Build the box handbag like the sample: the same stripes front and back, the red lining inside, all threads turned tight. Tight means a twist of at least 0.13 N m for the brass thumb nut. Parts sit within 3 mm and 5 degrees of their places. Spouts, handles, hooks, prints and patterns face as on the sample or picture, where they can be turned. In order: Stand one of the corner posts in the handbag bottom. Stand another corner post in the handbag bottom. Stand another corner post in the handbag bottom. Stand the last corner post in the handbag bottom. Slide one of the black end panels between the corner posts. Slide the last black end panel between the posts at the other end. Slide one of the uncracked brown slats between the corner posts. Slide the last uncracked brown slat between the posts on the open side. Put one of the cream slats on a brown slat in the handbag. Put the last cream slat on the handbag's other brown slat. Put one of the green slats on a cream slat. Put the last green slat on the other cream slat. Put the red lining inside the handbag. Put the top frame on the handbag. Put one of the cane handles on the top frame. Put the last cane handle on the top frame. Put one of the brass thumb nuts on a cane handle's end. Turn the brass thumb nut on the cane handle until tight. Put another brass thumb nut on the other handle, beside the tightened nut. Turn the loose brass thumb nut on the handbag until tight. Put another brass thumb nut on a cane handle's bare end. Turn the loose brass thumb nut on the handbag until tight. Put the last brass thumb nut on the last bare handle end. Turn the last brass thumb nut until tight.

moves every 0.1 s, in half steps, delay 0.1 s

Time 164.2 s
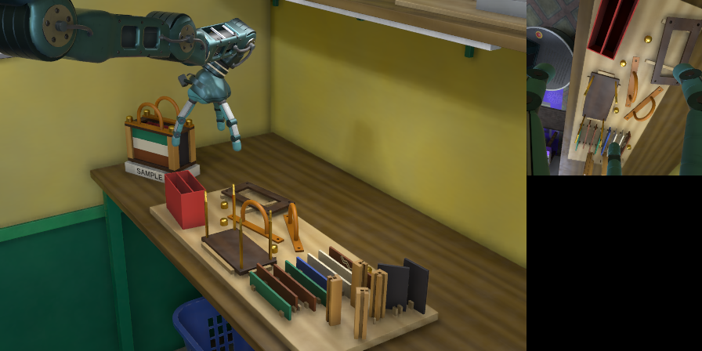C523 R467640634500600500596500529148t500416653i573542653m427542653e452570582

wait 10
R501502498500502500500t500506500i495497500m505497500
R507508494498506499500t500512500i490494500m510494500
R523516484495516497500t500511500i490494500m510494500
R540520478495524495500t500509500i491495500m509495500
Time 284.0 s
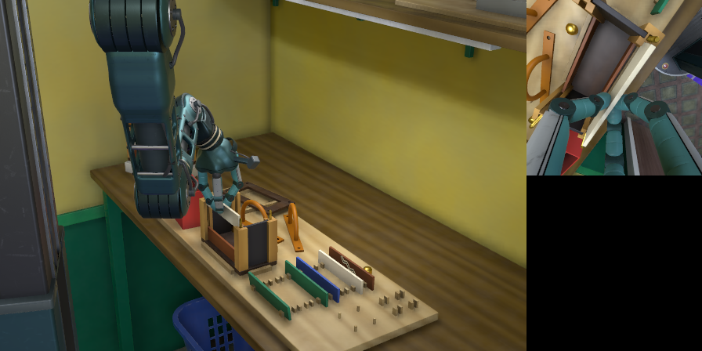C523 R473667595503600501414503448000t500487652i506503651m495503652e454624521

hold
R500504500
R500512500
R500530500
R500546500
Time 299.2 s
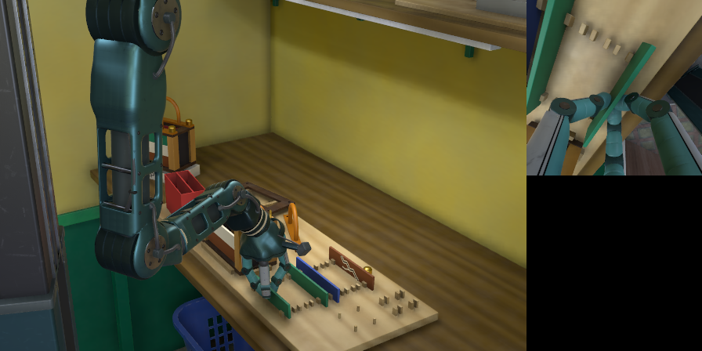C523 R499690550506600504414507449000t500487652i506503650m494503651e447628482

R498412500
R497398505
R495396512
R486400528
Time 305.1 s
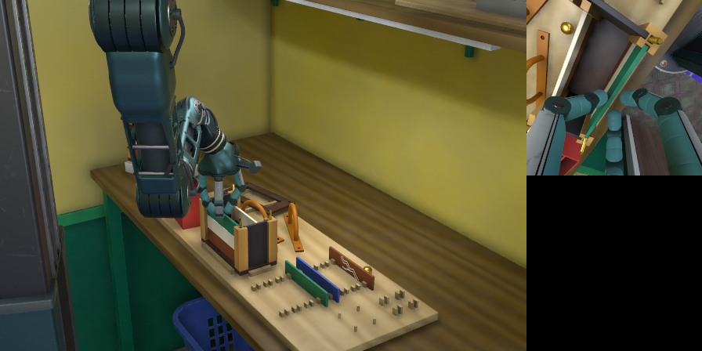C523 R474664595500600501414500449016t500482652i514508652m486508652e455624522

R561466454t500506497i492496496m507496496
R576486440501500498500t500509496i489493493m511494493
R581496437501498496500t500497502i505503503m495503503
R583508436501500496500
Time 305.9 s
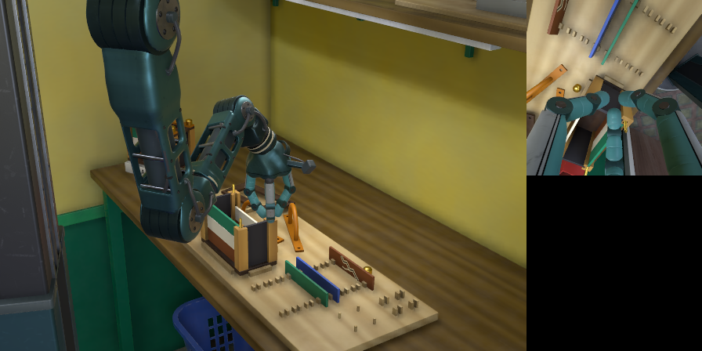C523 R505663572504600502414504449015t500484652i514508652m486508652e460628505

R559572454503500497500
R548574461
R536572470
R521554484
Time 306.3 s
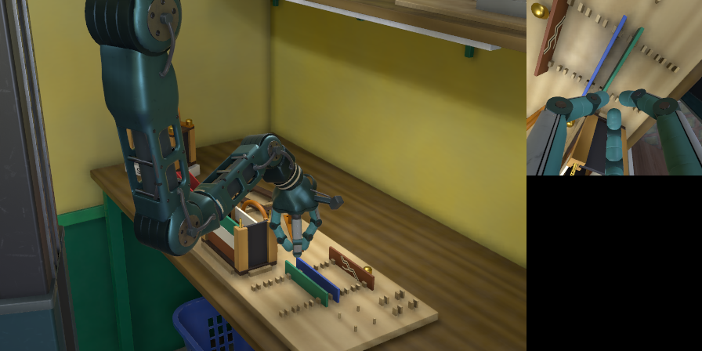C523 R516679563505600503414506449016t500484652i514508652m486508652e459629499

R507530494
R500512500500500498500
hold
hold
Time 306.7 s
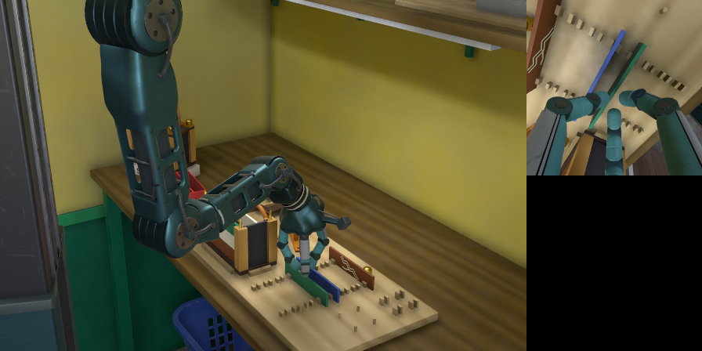C523 R518685562505600503414506449016t500484652i514508652m486508652e459629499

hold
R502506500
R502516500
R502528500
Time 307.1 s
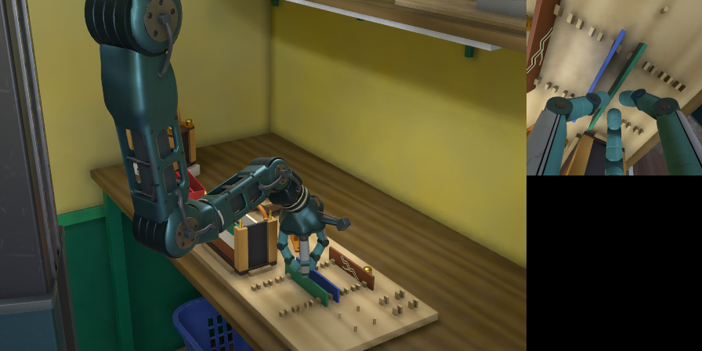C523 R518686562506600503414506449016t500484652i514508652m486508652e459629499

R502536501t500502500i498499500m502499500
R500530500t500504500i496498500m504498500
R500520500t500504500i496497500
R498510500t500504500i495497500m504497500
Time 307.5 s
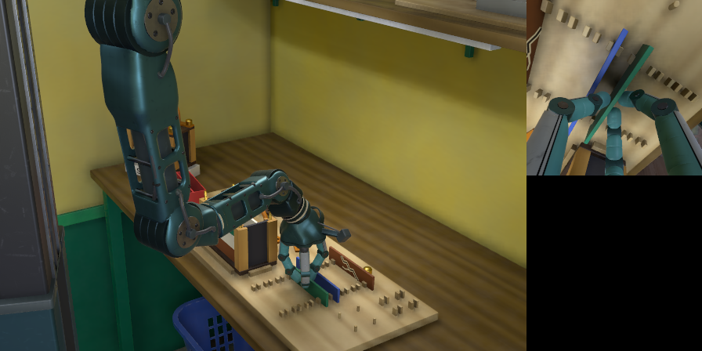C523 R519692562506600503414507449010t500486652i511506653m489507653e459629500

R498504499t500499500i495497500m505497500
Ri495497500
Ri494496499m506497499
Rt500507497i492495495m508495495
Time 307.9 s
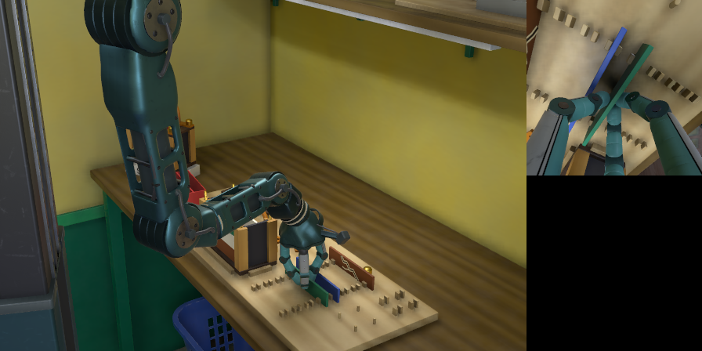C523 R518693561506600503414507449006t500485653i508504654m492505653e459629499

Rt500519491i479488484m520488485
Rt500528483i469482471m531482472
Rt500529481i467481468m532481469
R500498500t500529481
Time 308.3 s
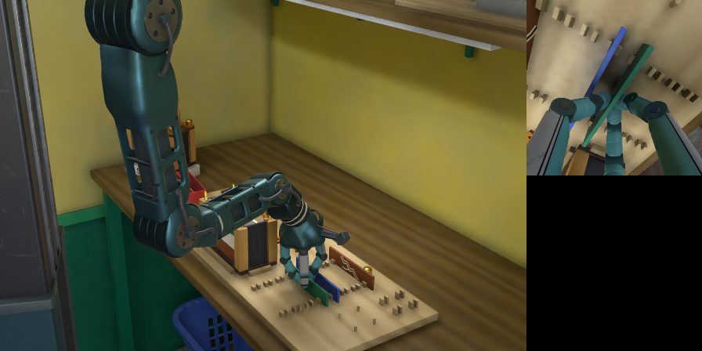C523 R518693561506600503414506449000t500487652i506503652m494503652e459629499

R500486500
R500470500
R500440500
R500414500
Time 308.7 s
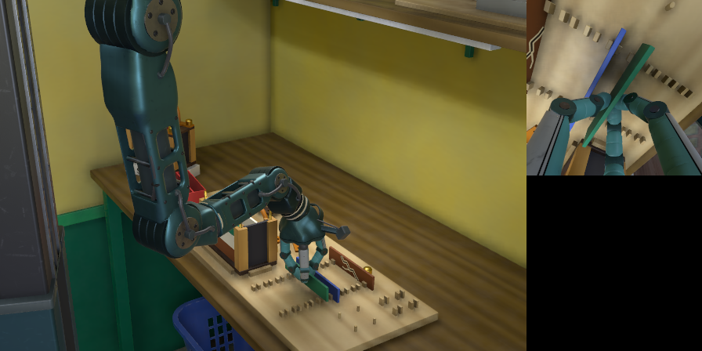C523 R518686561506600503414507449000t500487652i505503652m494503651e459629499

R499398502
R494396510500500500500
R482400527
R472408544
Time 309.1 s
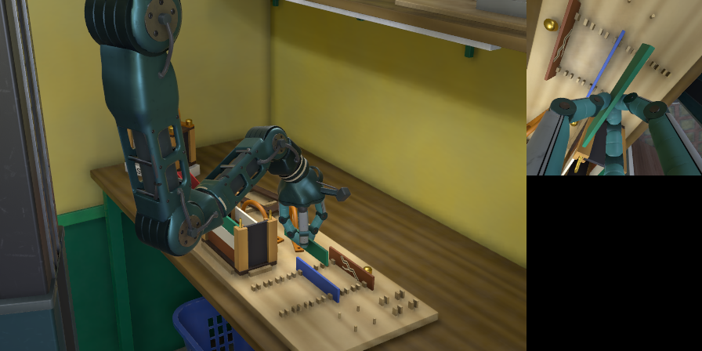C523 R516664564506600504414507449000t500487652i505503652m494503651e460628502

R465418556
R458426564
R452440572
R447456577
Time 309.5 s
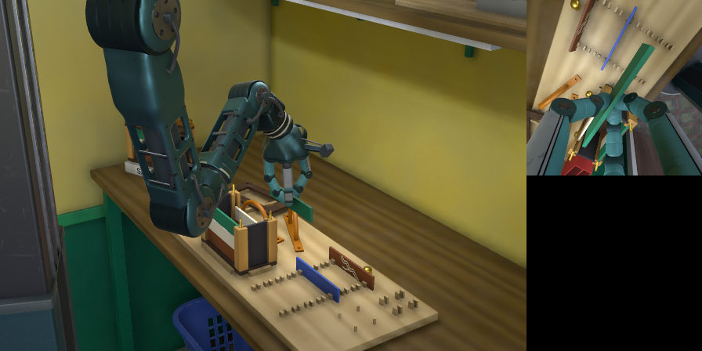C523 R508648577506600504414507449000t500487652i505503652m494503651e464625515

R444480582
R443500586
R445524584
R449542577
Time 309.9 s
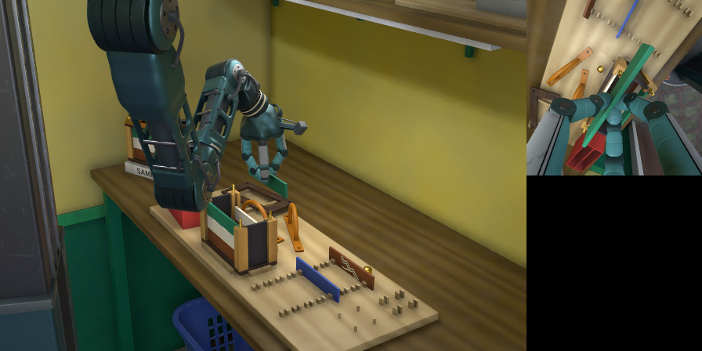C523 R496648595506600503414507449000t500487652i505503652m494503651e462621527

R461554559
R474556537
R488542517
R497524505
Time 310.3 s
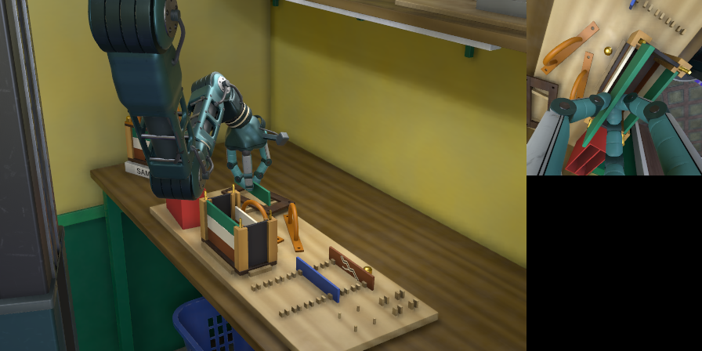C523 R489659605506600503414507449000t500487652i505503652m494503651e460620531

hold
hold
hold
hold
R500502500499500502500
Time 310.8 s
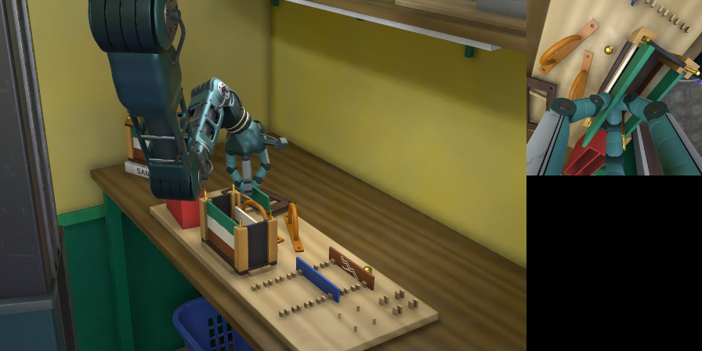C523 R489660605506600503414507449000t500487652i505503652m494503651e460620531

R502506500495498505500
R502508501493498506500
R502510501
R500510500
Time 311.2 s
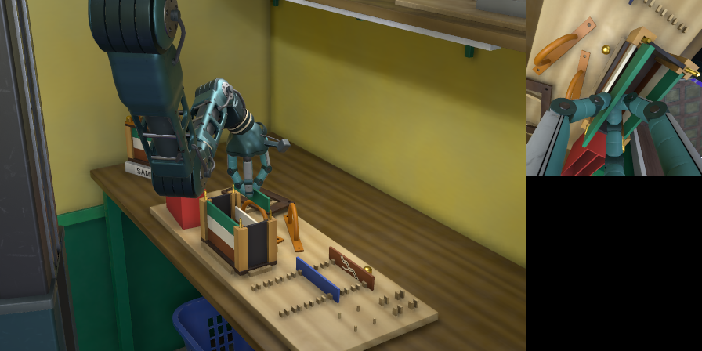C523 R490662605503600500415502448000t500487652i505503652m494503651e461619532

R500510498
R498510500
R500510500
R500510500
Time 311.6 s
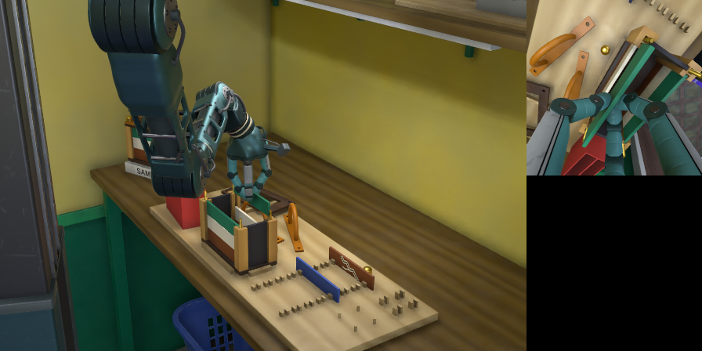C523 R489664605503600500415502448000t500487652i505503652m494503651e461619532

R500510500
R500510500
R500510500
R500508498
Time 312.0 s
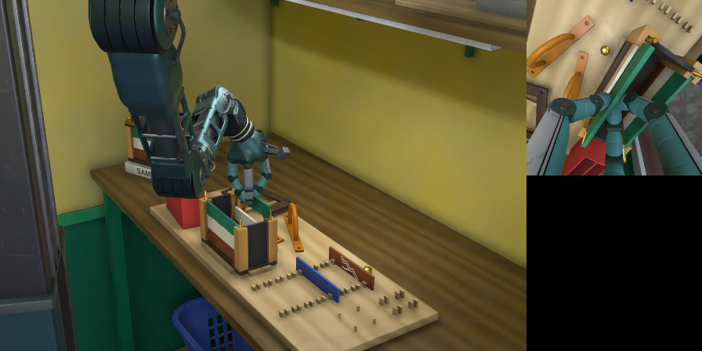C523 R490666605503600500415502448000t500487652i505503652m494503651e461619531

hold
hold
hold
R500502500
R500506500
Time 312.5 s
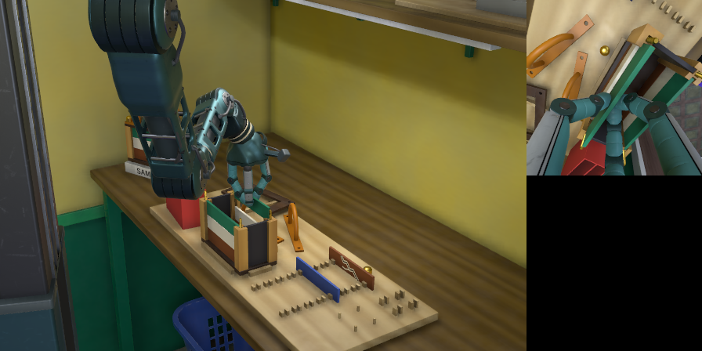C523 R489667605503600500415502448000t500487652i505503652m494503651e461619531

R500512500
R500518500
R500524500500500502500
R498524500t500522487i474485478m525485479
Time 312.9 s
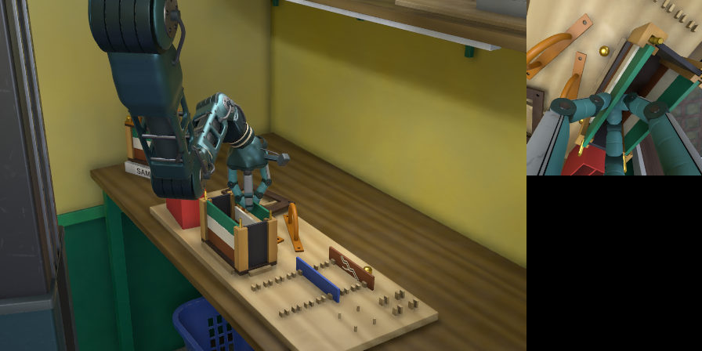C523 R489670605502600500415502448000t500487652i505503652m494503651e461620531

R500516500t500508496i490494494m509495494
R500506500t500499500i501500500m499500500
Rt500499500
Rt500499500i501501500m499501500
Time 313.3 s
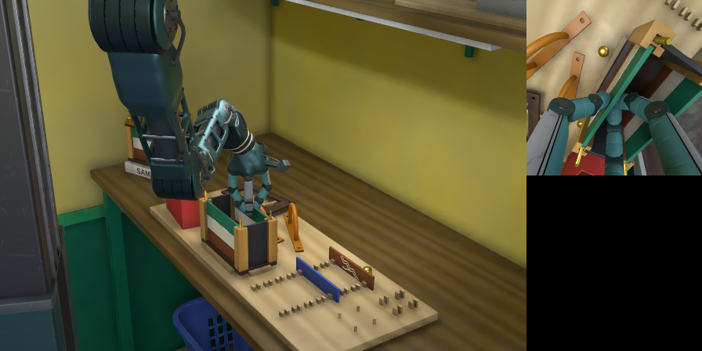C523 R489673605502600500414502448005t500484653i507504653m493504652e461620531

Rt500499499i502501499m498501499
Rt500495499i506503499m494503499
Rt500495499i509505499m492505500
R500500500t500496500i507504500
R500498500t500500501i504502501m496502501
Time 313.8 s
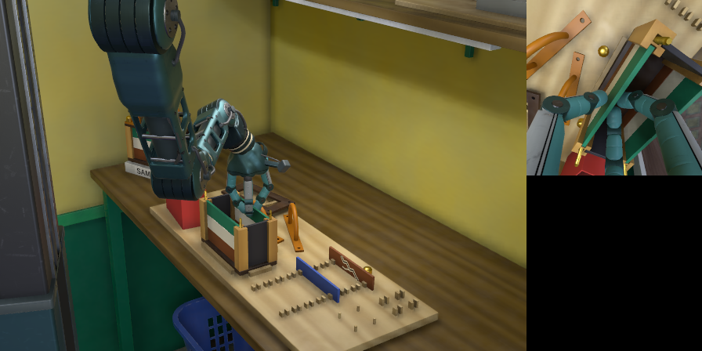C523 R489673605502600500415502448017t500480652i513508651m487508651e461620531

R500490500t500503501
R500474500
R500444500
R500416500
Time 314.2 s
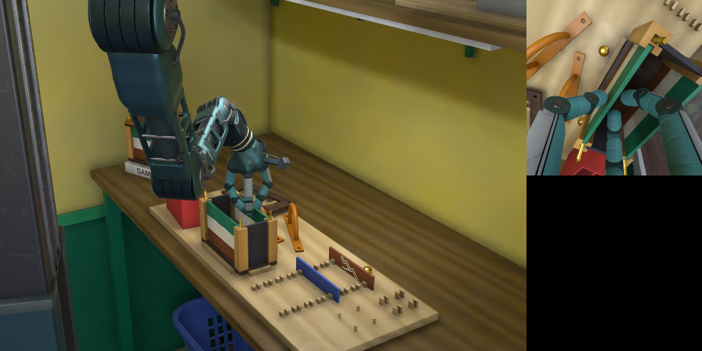C523 R489669605502600500415502448020t500482653i516509652m484509652e461619531

R500402500
R500400500
R500400500
R500408500
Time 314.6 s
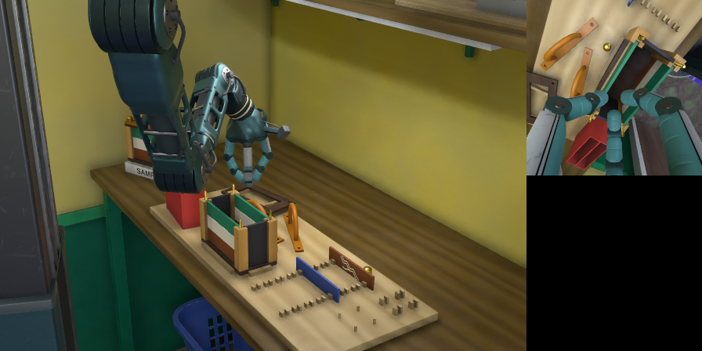C523 R489648605502600501415502448019t500482653i516509652m484509652e462616537

R500434500
R500462500
R500484500
hold
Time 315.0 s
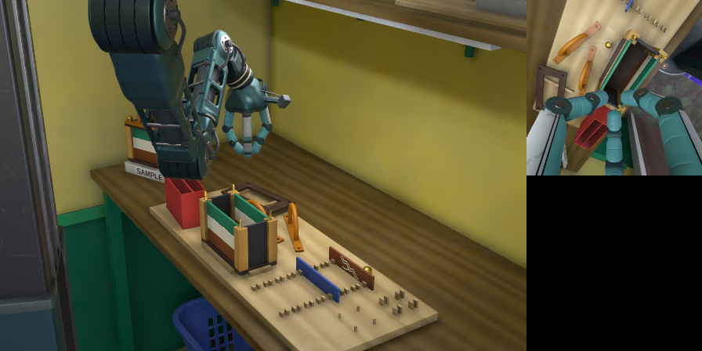C523 R489635605502600501415502448019t500482653i516509652m484509652e463614541

R500498500
hold
R500500500
B500500496
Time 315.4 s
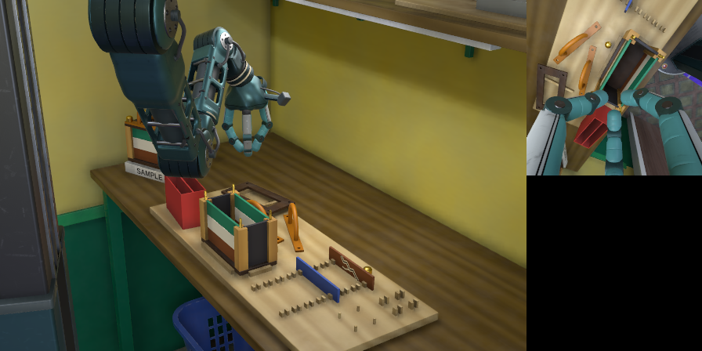C523 R489635605502600500415502448019t500482653i516509652m484509652e463613541

B500500488
B500500478
R502500500 B500500469
B500500461
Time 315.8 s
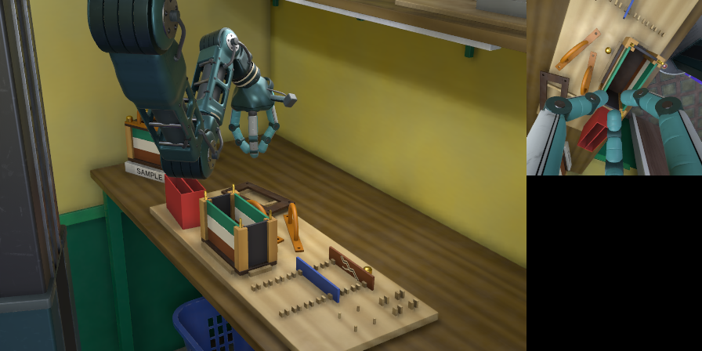C523 R496635602502600500412502453019t500482653i516509652m484509652e465613539

R501500498500502500500 B500500453
R501500498 B500500446
B500500439
B500500433
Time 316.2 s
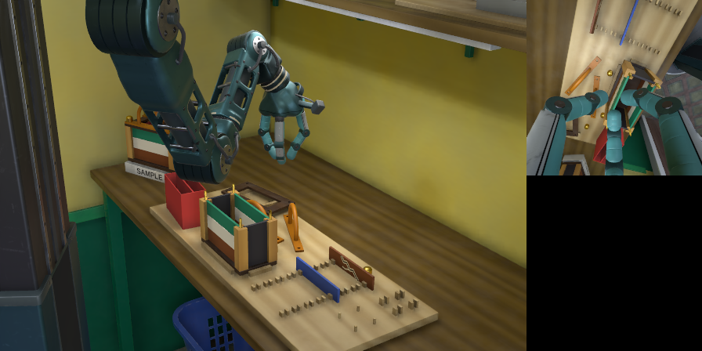C523 R513635590502600500405502468019t500482653i516509652m484509652e473613533

B500500428
B500500425
B500500421
B500500419
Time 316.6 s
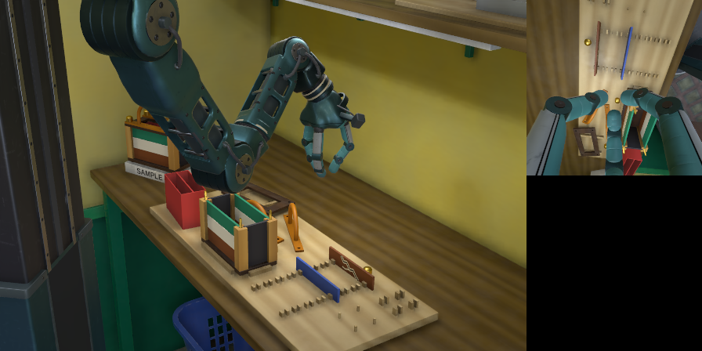C523 R534635570502600499400502490019t500482653i516509652m484509652e482613523

R501498498 B500500417
B500500416
R500500500 B500500417
B500500419
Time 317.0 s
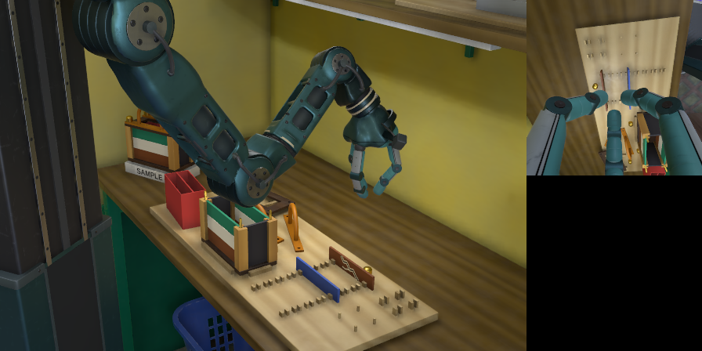C523 R551635542501600499401502515019t500482653i516509652m484509652e489613510

B500500422
B500500426
B500500429
B500500434
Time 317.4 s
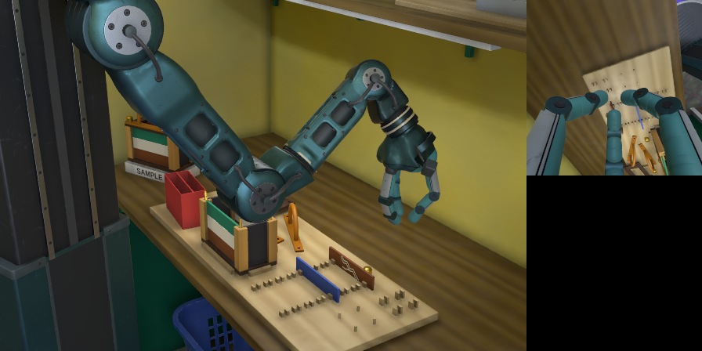C523 R560635515501600499407502537019t500482653i516509652m484509652e493613497

B500500440
B500500448
B500500455
B500500464
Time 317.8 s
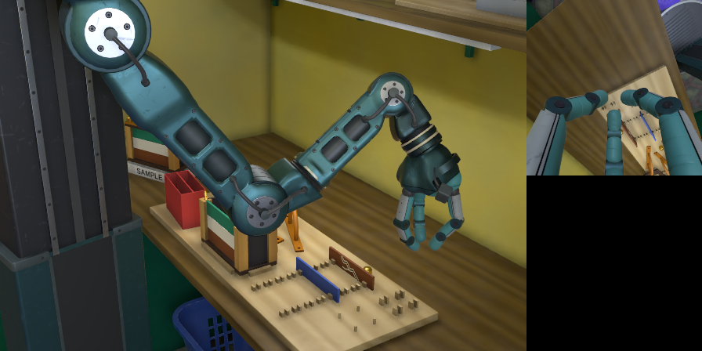C523 R562635494501600499414502551019t500482653i516509652m484509652e494613488

R499500502 B500500472
B500500480
R500500502 B500500489
R500500502 B498500496
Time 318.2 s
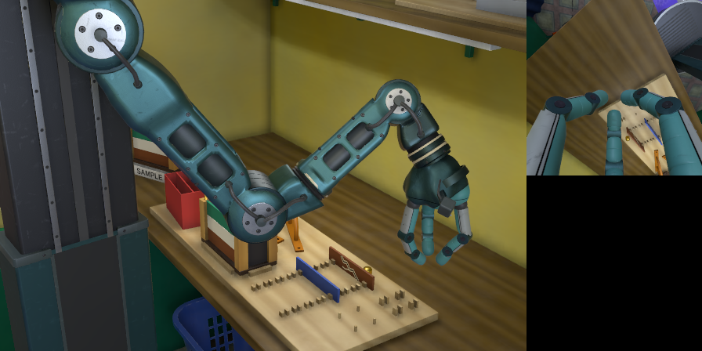C523 R562635486501600498418502557019t500482653i516509652m484509652e493613484

B493500499
B485500498
B476500496
B468500493
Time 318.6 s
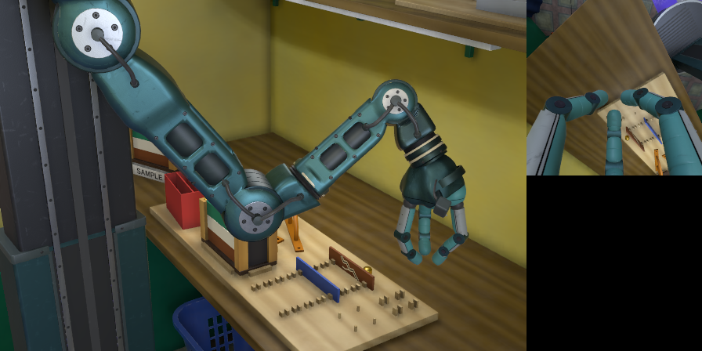C523 R560636489501600499418501557019t500482653i516509652m484509652e490613488

B460500491
B453500490
R499498502 B446501489
B441501488
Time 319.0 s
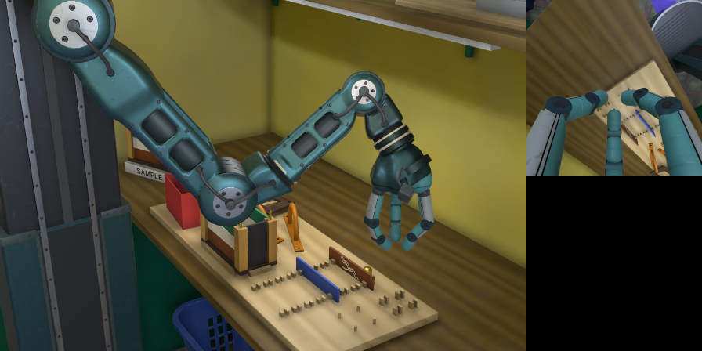C523 R548635502501600499420502560019t500482653i516509652m484509652e479613503

B437501488
B434501488
B431501487
B429501487
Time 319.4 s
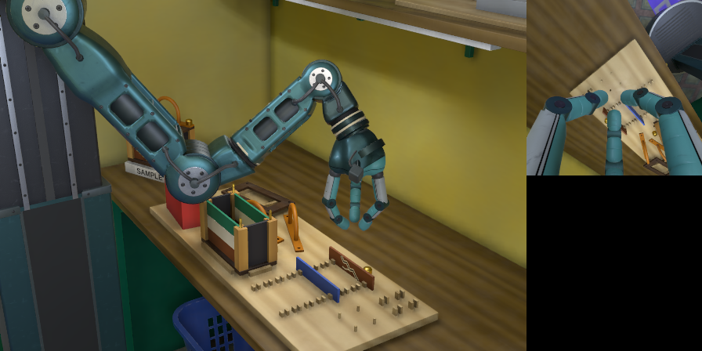C523 R532635521501600498422502563019t500482653i516509652m484509652e463613524

B428501486
B429501486
B430501487
B434501488
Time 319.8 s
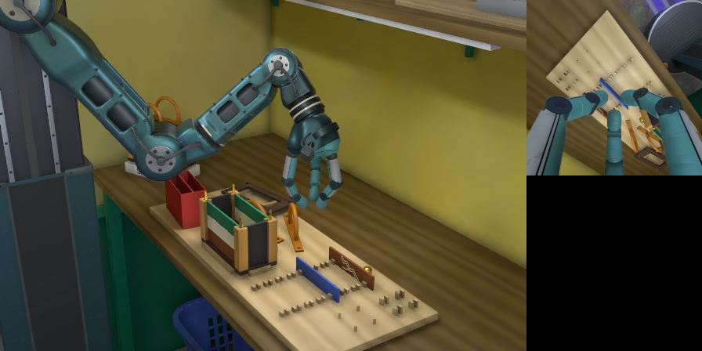C523 R516635543501600498425502566019t500482653i516509652m484509652e448613548

B437501488
B442501489
B448500490
B454500492
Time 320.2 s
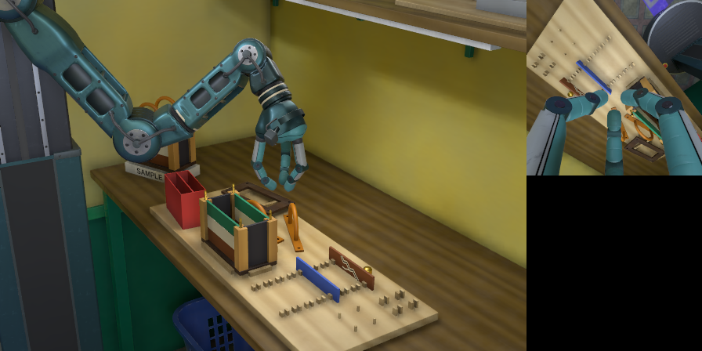C523 R504635561501600498427502568019t500482653i516509652m484509652e435613569

B461500492
B468500492
B476500495
B485500497
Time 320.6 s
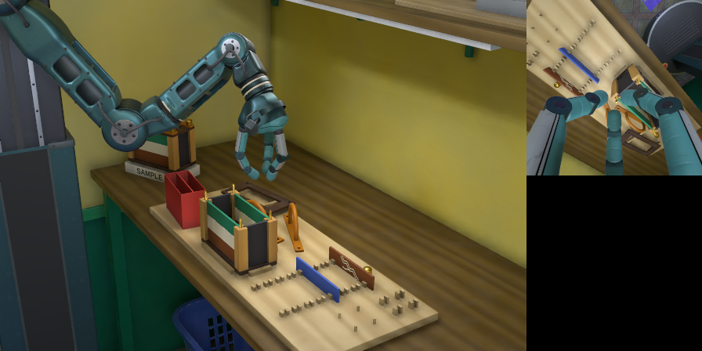C523 R497635572501600498428502570019t500482653i516509652m484509652e428613581

hold
B499500503
B501500510
B501500520
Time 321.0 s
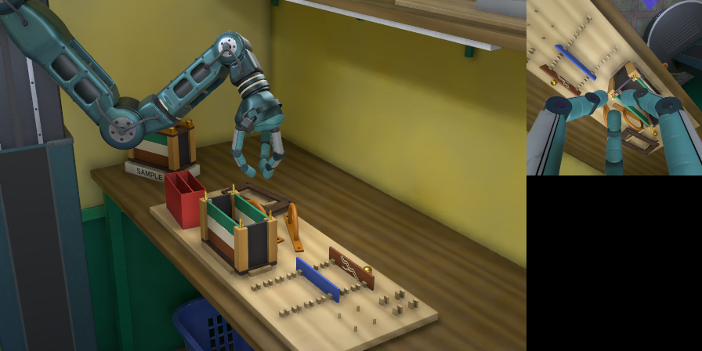C523 R497635573501600498428502569019t500482653i516509652m484509652e428613582

B501500529
R499498504500498500500 B501500537
B501500543
R500500502 B502500550
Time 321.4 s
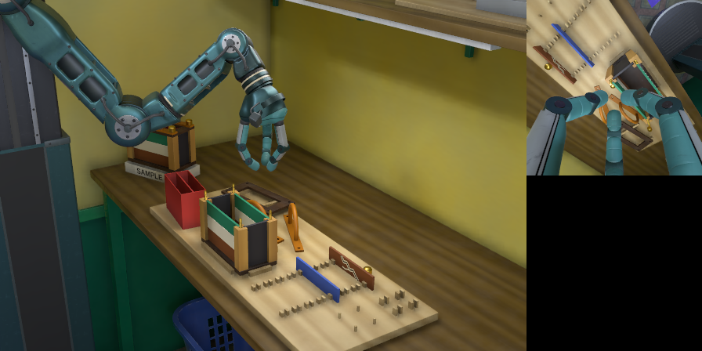C523 R498635587501600499421502561019t500482653i516509652m484509652e429613588

B502500557
B502500563
B502500568
B503500573
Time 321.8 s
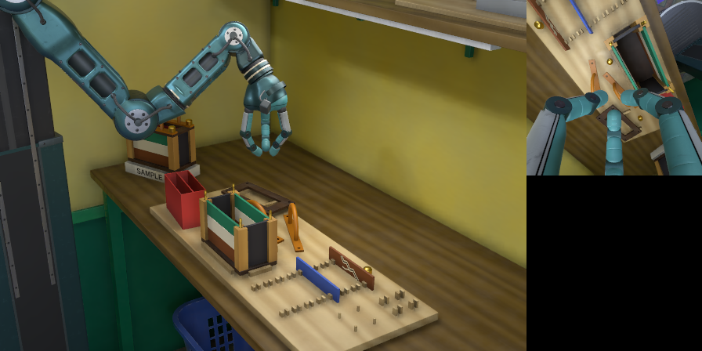C523 R499635610501600499411501545019t500482653i516509652m484509652e430613598

B503500577
R500500500 B503500580
B503500582
B503500584
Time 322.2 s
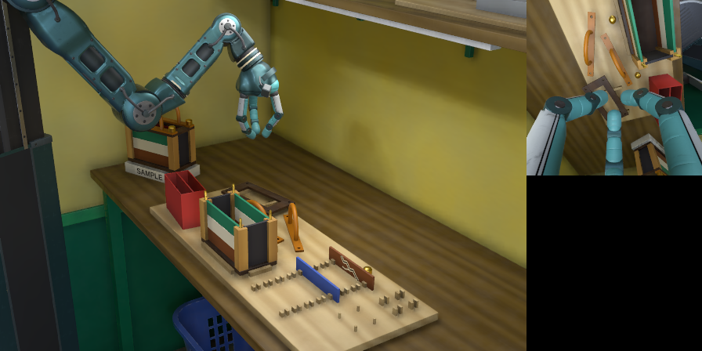C523 R493635639501600499403502523019t500482653i516509652m484509652e429613612

B503500585
B503500584
B503500582
R500500500 B503500580
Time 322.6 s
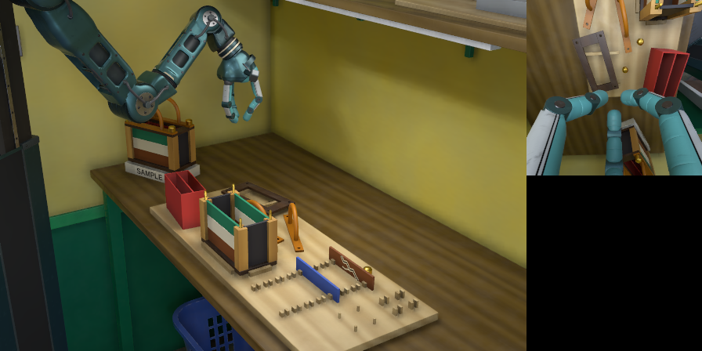C523 R479635667502600499400502498019t500482653i516509652m484509652e424613625

B503500578
B503500574
B502500569
B502500564
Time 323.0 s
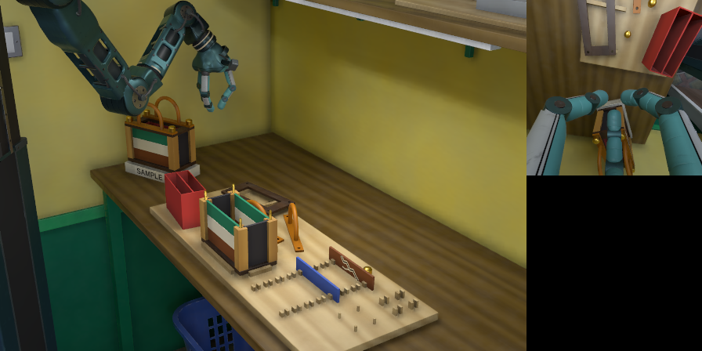C523 R461635688502600500403502476019t500482653i516509652m484509652e417613635

B502500558
B502500551
R501500498 B502500544
B502500536
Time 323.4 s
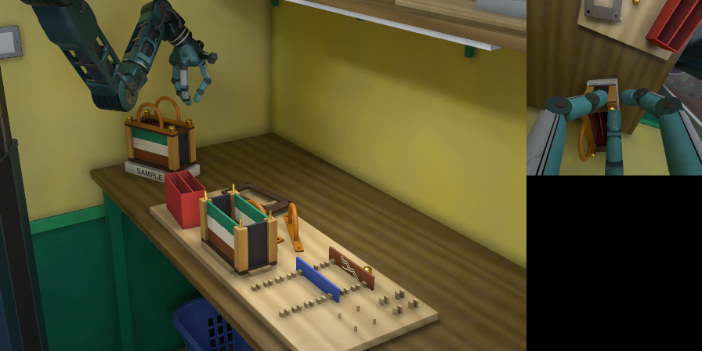C523 R446635701502600500408502461019t500482653i516509652m484509652e411613641

B501500529
R502500500 B500500521
B500500512
R501498498
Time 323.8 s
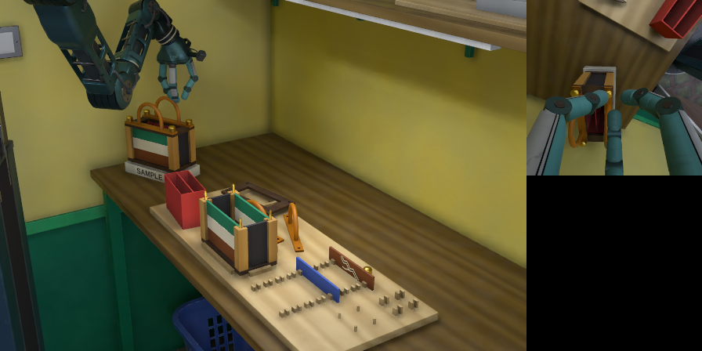C523 R439635705502600500411502455019t500482653i516509652m484509652e408613644

hold
hold
hold
hold
